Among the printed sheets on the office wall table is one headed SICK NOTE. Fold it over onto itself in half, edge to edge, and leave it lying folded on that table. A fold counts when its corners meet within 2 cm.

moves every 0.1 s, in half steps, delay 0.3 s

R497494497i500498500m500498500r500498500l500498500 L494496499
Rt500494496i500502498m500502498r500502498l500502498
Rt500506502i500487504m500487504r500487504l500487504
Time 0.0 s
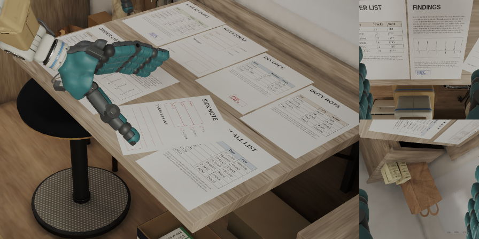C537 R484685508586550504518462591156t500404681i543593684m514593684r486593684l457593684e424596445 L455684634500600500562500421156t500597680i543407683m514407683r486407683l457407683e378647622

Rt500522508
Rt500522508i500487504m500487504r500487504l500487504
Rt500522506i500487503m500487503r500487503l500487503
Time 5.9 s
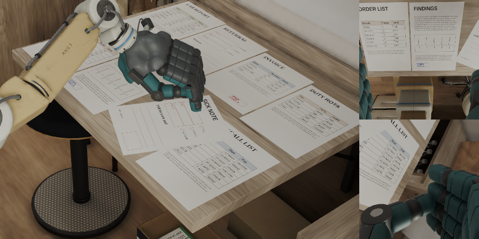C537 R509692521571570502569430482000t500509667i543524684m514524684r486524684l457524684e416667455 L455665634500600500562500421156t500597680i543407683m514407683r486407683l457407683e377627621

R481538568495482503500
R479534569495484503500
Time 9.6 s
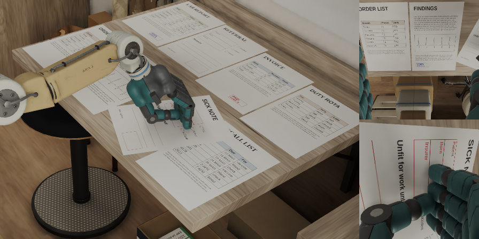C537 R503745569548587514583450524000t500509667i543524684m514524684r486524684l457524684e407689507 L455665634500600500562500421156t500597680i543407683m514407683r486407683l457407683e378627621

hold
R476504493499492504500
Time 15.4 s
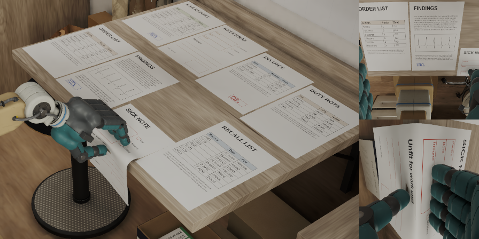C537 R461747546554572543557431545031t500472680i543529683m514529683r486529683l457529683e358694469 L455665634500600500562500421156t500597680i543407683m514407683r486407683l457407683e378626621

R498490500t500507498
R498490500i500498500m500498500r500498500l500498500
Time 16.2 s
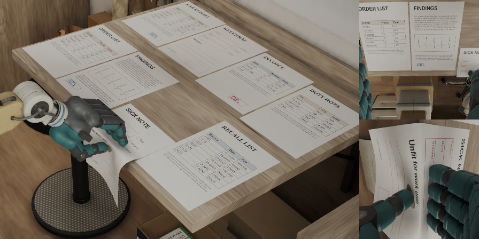C537 R460746546554572543557431545020t500479678i543524682m514524682r486524682l457524682e357694468 L455665634500600500562500421156t500597680i543407683m514407683r486407683l457407683e378626621

Rt500508498
Ri500497499m500497499r500497499l500497499
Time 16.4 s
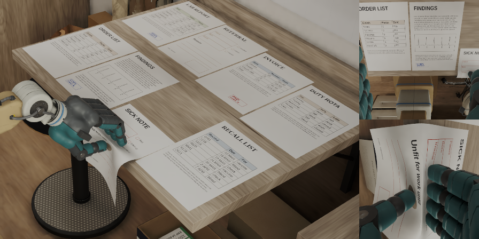C537 R460746546554572543557431545015t500481678i543522682m514522682r486522682l457522682e357694468 L455665634500600500562500421156t500597680i543407683m514407683r486407683l457407683e378626621

hold
Rt500506498i500498500m500498500r500498500l500498500
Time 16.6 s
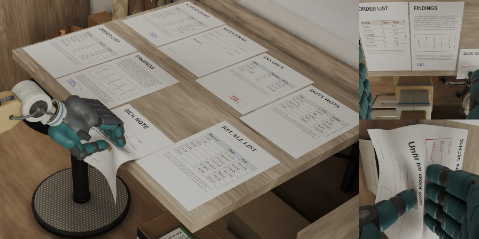C537 R460746545554572543557431545011t500483677i543520682m514520682r486520682l457520682e357694468 L455665634500600500562500421156t500597680i543407683m514407683r486407683l457407683e378626621

Ri500498500m500498500r500498500l500498500
R501490504t500505499
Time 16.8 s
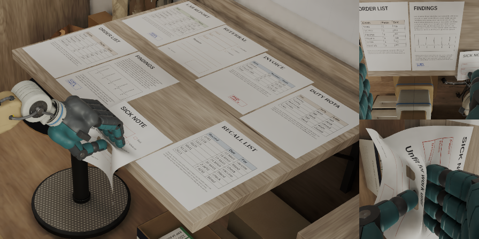C537 R459746545554572543557431545008t500485677i543519682m514519682r486519682l457519682e357694468 L455665634500600500562500421156t500597680i543407683m514407683r486407683l457407683e378626621

R496482499t500504499i500499500m500499500r500499500l500499500
R491476496
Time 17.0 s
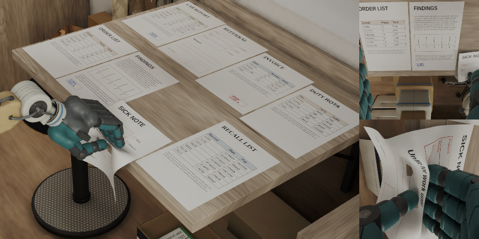C537 R459746545554572543557431545006t500486677i543518682m514518682r486518682l457518682e357694468 L455665634500600500562500421156t500597680i543407683m514407683r486407683l457407683e378626621

R486472493t500502500
R486466491
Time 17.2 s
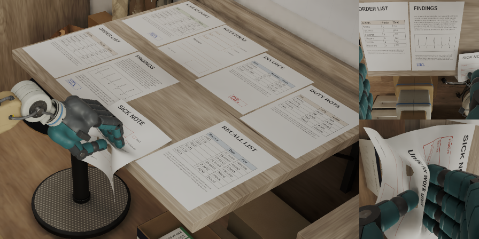C537 R459745545554572543557431545006t500486677i543517682m514517682r486517682l457517682e357693468 L455665634500600500562500421156t500597680i543407683m514407683r486407683l457407683e378626621

R487460491
R490452494
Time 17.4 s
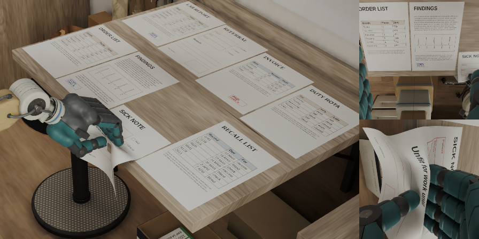C537 R459743545554572543557431544003t500488676i543517682m514517682r486517682l457517682e356693467 L455665634500600500562500421156t500597680i543407683m514407683r486407683l457407683e378626621

R493442498
R496434501500500498500
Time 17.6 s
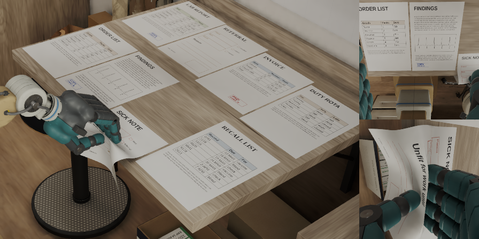C537 R457740544554572543557431544003t500488677i543517682m514517682r486517682l457517682e355692465 L455665634500600500562500421156t500597680i543407683m514407683r486407683l457407683e378626621

R500428502501500498500
R505422505501500498500
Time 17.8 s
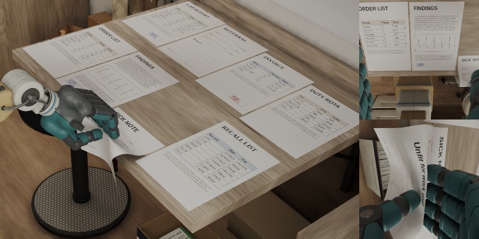C537 R456735543554572543557431544003t500489677i543517682m514517682r486517682l457517682e356691463 L455665634500600500562500421156t500597680i543407683m514407683r486407683l457407683e378626621

R509418510503500497500
R517424519503500495500
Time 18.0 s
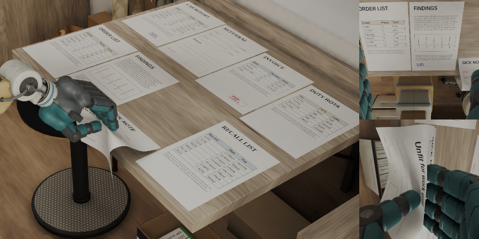C537 R456728543555572543556430544002t500489677i543517682m514517682r486517682l457517682e358690460 L455665634500600500562500421156t500597680i543407683m514407683r486407683l457407683e378626621

R532434529504500493500
R547450540506500492500
